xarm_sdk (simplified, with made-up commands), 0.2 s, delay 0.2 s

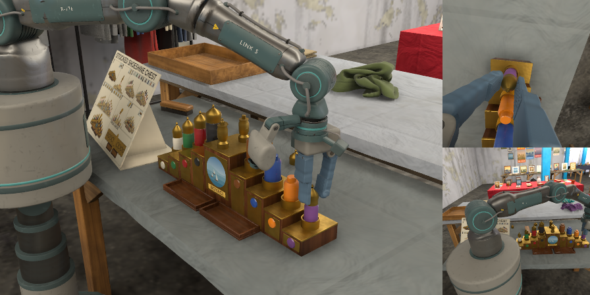R 505 -592 836, -2 0 -100, -100 -1 2, 26. Base. Camera -52 -1373 1340, 39 84 -38, 90 -43 -3
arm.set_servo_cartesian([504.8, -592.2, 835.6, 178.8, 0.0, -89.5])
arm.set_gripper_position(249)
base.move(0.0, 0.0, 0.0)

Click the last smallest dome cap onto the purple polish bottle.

arm.set_servo_cartesian([503.2, -591.3, 823.1, 178.6, 0.1, -89.5])
arm.set_gripper_position(0)
